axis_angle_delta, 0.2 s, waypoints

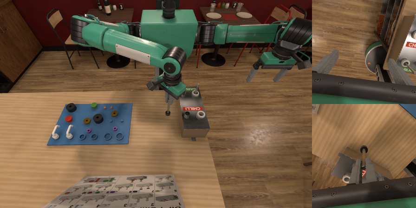R 579 -11 258, 0 -1 -100, -72 -69 0, 9. L 501 401 316, 0 0 -100, 0 -100 0, 110. Base. Camera 987 -64 758, -62 -1 -79, -1 100 -1

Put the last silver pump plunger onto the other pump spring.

right position: -0.7 5.6 0.2; rotation: 0.90 -0.44 0.05 0.3; gripper: 0.0
left position: 0.0 0.0 0.0
base: 0.0 0.0 0.0
